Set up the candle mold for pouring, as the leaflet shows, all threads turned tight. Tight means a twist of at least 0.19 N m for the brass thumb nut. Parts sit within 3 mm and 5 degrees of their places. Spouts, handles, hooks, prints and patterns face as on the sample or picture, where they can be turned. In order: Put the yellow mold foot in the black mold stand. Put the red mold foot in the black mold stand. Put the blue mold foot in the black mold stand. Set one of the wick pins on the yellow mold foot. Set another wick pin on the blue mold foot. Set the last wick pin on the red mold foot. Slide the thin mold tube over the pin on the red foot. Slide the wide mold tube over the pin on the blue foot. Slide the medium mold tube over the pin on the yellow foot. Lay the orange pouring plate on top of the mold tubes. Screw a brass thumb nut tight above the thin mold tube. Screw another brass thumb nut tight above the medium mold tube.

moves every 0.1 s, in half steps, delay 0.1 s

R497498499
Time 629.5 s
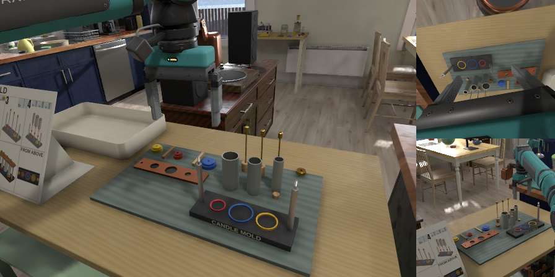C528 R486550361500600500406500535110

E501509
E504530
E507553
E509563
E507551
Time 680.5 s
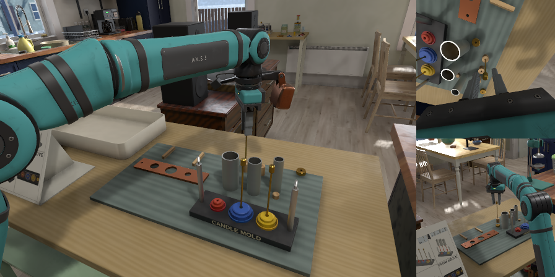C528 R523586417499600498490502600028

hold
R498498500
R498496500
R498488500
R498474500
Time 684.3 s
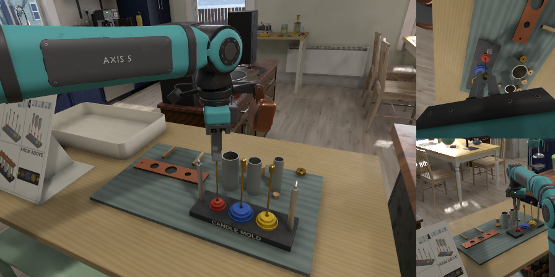C528 R500580374498600495494505600010

R498506500
hold
hold
hold
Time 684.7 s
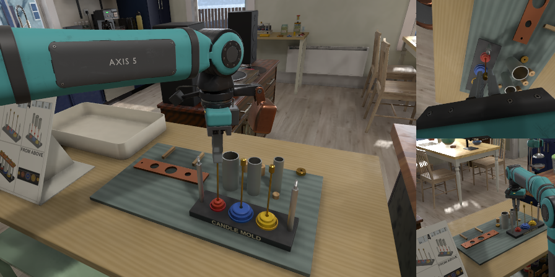C528 R500581375498600494494506600010

R498500500500500500524
hold
R496500500
hold
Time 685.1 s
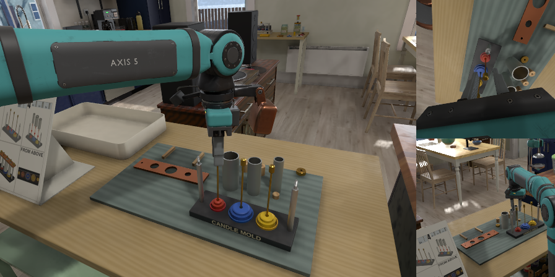C528 R500582375497600494494506600034

R496492498
R498482498
R500466498
R502448500
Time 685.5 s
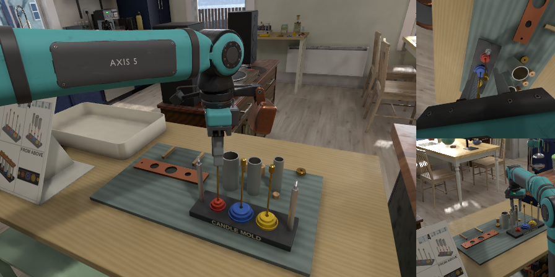C528 R500581375497600494494506600034

R518444507502500500500
R545456519
R576480531504500498500
R602508540
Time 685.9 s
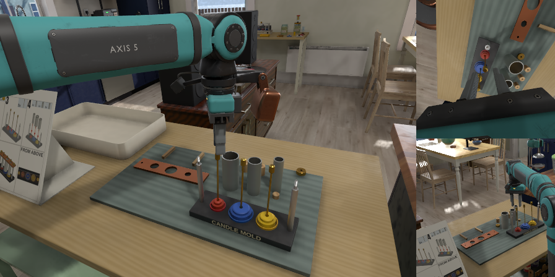C528 R503574376497600494494505600034

R616526545504500496509
R619540547504500496500
R616546545506500496500
R608550540
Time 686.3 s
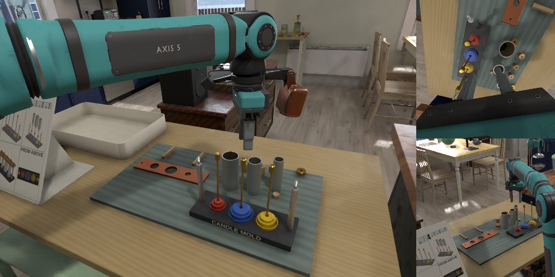C528 R520576383498600496494504600043

R594548536504500496500
R576546531504500496500
R553540521
R531530512
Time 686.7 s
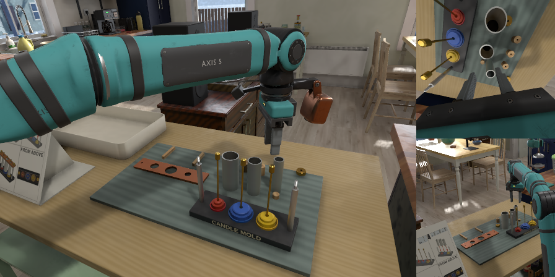C528 R536585389500600499494501600043

R516520505
hold
R502504500
hold
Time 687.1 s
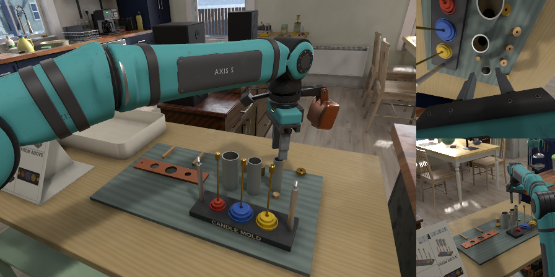C528 R540589390500600499494501600043

hold
hold
hold
R496504500502500500500
R496512500
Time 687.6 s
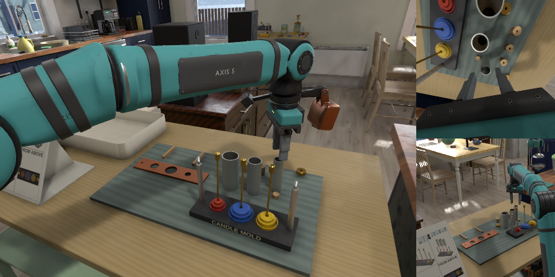C528 R540589391500600499494501600043

R498524500
R498530500
R498534498
R498532498
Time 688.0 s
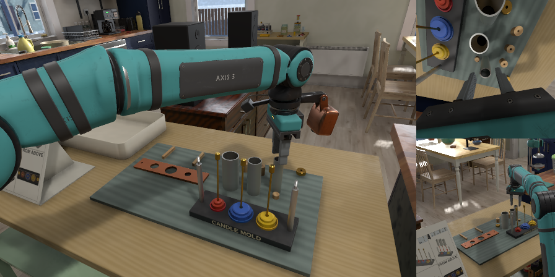C528 R540593391500600500494500600043

R498528498
R498522500
R498512500
hold
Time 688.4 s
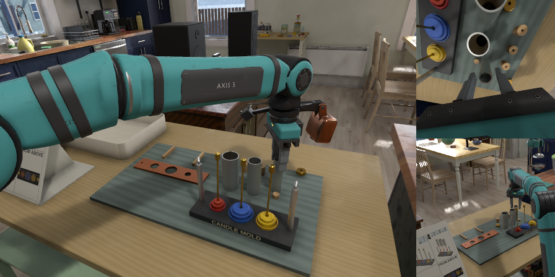C528 R540598391500600500494500600043

hold
R496498498500500500473
hold
hold
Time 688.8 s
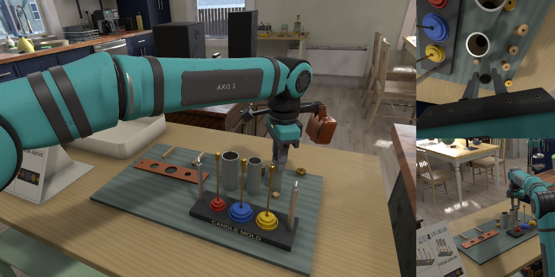C528 R540599391500600500494500600026

hold
R498496500
R498488500
R498476500
R498458498500496500500
R496440498500492500500
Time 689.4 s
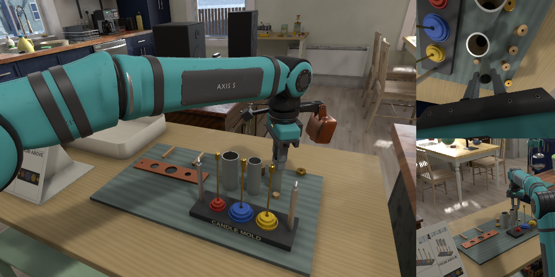C528 R540598391500600500494500600025

R494418498500484500500
R490400495500476500500
R481382492500468498500
R468370486500462498500
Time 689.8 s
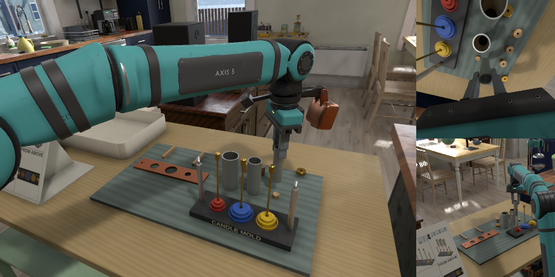C528 R540587391500600500488500599025

R449368479500458500500
R432372472500458500500
R414386467500460500500
R400402460500464500500
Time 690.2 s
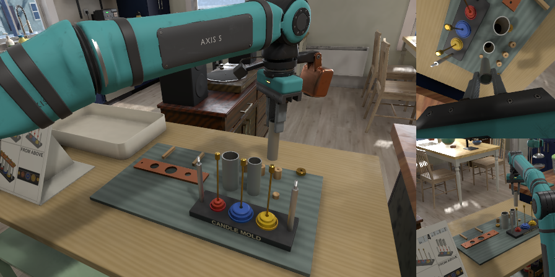C528 R534568388500600500467500594025

R392416457500474500500
R392432457
R402450462
R417466468
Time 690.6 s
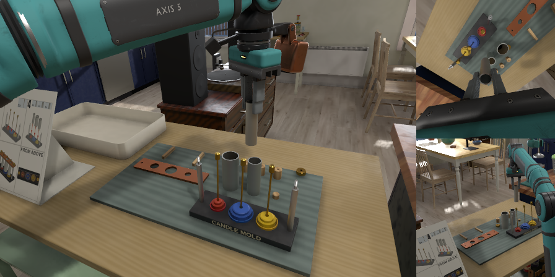C528 R518554382501600500452500588025

R440484476
R462496486
R479502493
R489504496500498500500
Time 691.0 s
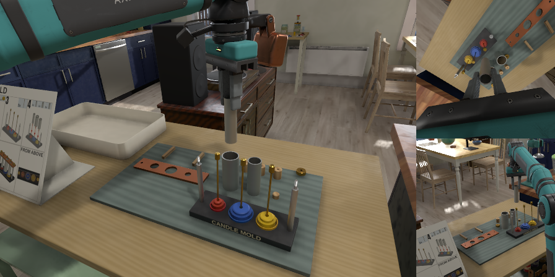C528 R508550378500600500451500587025

hold
hold
hold
hold
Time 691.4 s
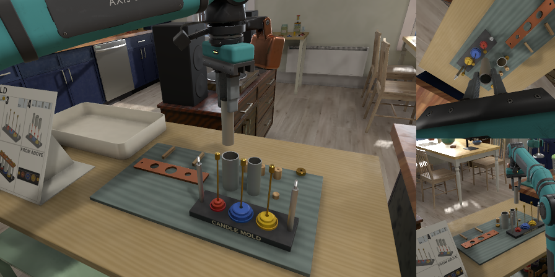C528 R507551377500600500451500587025

R489496496
R479498493
R464506486
R456514484502500501500
R464528486
